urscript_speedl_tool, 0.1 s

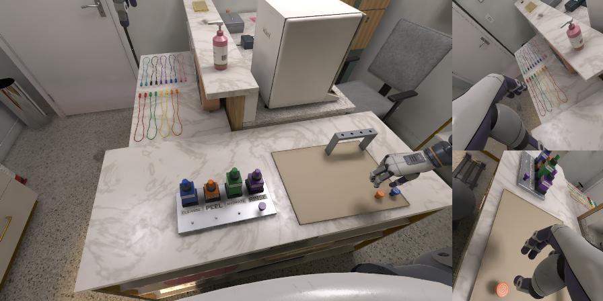R 523 577 331, 0 100 1, -99 0 12, 36, tips 15 21 125, 24 72 125, 6 72 126, -10 40 66, -22 39 60. L -195 127 465, 0 100 0, 20 0 -98, 96, tips 15 12 123, 21 -106 124, 4 -106 125, -13 -107 122, -28 -104 102. Base. Camera 687, 0 77 63, 100 0 0

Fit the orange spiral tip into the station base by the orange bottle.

speedl(in_tool([-0.019, -0.079, 0.122, 0.02, -0.01, 0.03]), a=5) # right
rq_move(160) # right
set_thumb([0.000, 0.000, 0.000]) # right
set_index([0.000, 0.000, 0.000]) # right
set_middle([0.000, 0.000, 0.000]) # right
set_ring([0.000, 0.000, 0.000]) # right
set_little([0.000, 0.000, 0.000]) # right
speedl(in_tool([0.000, 0.000, 0.000, 0.00, 0.00, 0.00]), a=5) # left
rq_move(0) # left
set_thumb([0.000, 0.000, 0.000]) # left
set_index([0.000, 0.000, 0.000]) # left
set_middle([0.000, 0.000, 0.000]) # left
set_ring([0.000, 0.000, 0.000]) # left
set_little([0.000, 0.000, 0.000]) # left
set_base([0.000, 0.000, 0.00])
